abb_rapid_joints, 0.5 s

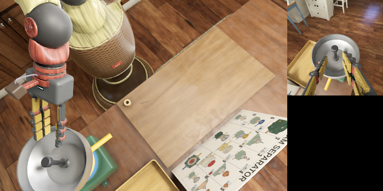R joints 15 -3 8 116 -54 37 -97, 532 -296 433, 37 -59 -72, -86 -51 -3, 44. Torso joints 189. Camera 764 -96 939, -34 10 -94, 54 83 -11
MoveAbsJ [15.0,-3.2,7.6,116.0,-53.7,37.0,-97.5], vmax, fine, tool0;
g_MoveTo 44.4;
Set_torso [189.1];

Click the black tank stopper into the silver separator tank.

MoveAbsJ [10.5,-7.4,5.5,117.7,-49.5,43.3,-99.8], vmax, fine, tool0;
